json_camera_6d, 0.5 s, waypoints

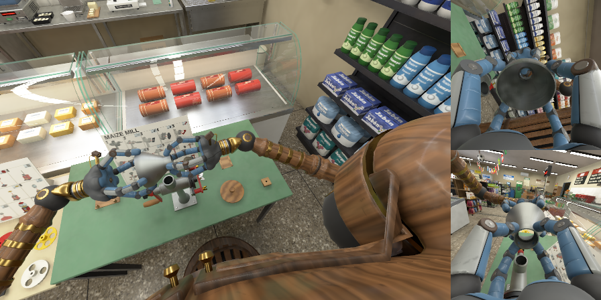R -190 43 607, -94 27 -18, -26 -28 92, 46, tips 0 -33 178, 35 0 179, 0 33 178, -31 0 178. L -279 70 591, 94 -29 17, -19 -87 -46, 119, tips 0 70 179, 70 0 179, 0 -69 179, -69 0 179. Base. Camera 900, 0 -57 -82
{"right": {"position": [-0.190, 0.043, 0.607], "rotation": [-0.201, -0.920, -0.338, -0.260, -0.283, 0.923], "gripper": 0.046, "thumb": [0.000, -0.033, 0.178], "index": [0.035, 0.000, 0.179], "middle": [0.000, 0.033, 0.178], "ring": [-0.031, 0.000, 0.178]}, "left": {"position": [-0.279, 0.070, 0.591], "rotation": [-0.279, -0.401, 0.873, -0.189, -0.868, -0.459], "gripper": 0.119, "thumb": [0.000, 0.070, 0.179], "index": [0.070, 0.000, 0.179], "middle": [0.000, -0.069, 0.179], "ring": [-0.069, 0.000, 0.179]}, "base": [0.000, 0.000, 0.000]}

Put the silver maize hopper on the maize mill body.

{"right": {"position": [-0.190, 0.043, 0.607], "rotation": [-0.198, -0.920, -0.337, -0.262, -0.282, 0.923], "gripper": 0.059, "thumb": [0.000, -0.040, 0.179], "index": [0.042, 0.000, 0.179], "middle": [0.001, 0.041, 0.179], "ring": [-0.040, 0.000, 0.179]}, "left": {"position": [-0.279, 0.070, 0.591], "rotation": [-0.279, -0.401, 0.873, -0.189, -0.868, -0.459], "gripper": 0.101, "thumb": [0.000, 0.053, 0.177], "index": [0.044, 0.000, 0.175], "middle": [0.000, -0.043, 0.175], "ring": [-0.043, 0.000, 0.174]}, "base": [0.000, 0.000, 0.000]}
